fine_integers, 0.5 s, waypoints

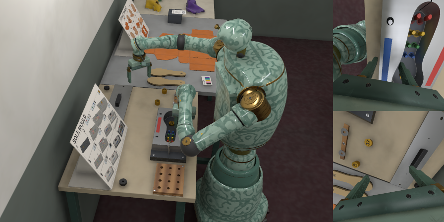R 512 -355 142, -1 0 -100, 91 42 0, 110. L 319 -12 61, 0 0 -100, 94 -33 0, 59. Base. Camera 632 1392 1262, -13 -78 -61, -99 13 4
51161,-35512,14191,-16931,-26373,-7,10978,31939,-1187,6059,-25652,-18125,-67,5879,0,0,0

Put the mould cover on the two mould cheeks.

60847,-32563,9774,-5709,-30983,-38,10978,33284,4485,13382,-24242,-20039,-121,5879,15,-9,-2
